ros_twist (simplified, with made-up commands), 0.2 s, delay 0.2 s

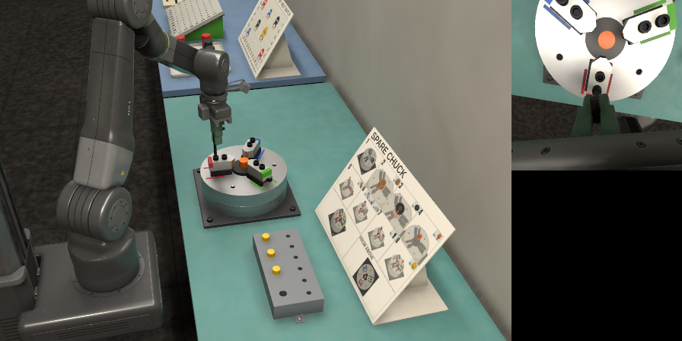R 376 351 203, 0 0 -100, 25 -97 0, 8. Base. Camera 195 -969 1051, 17 79 -59, 98 -22 0

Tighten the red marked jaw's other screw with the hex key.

twist: {linear: {x: -0.004, y: -0.011, z: -0.001}, angular: {x: 0.00, y: 0.02, z: -1.87}}
gripper: {position: 0.000}
cmd_vel: {linear: {x: 0.000, y: 0.000}, angular: {z: 0.00}}
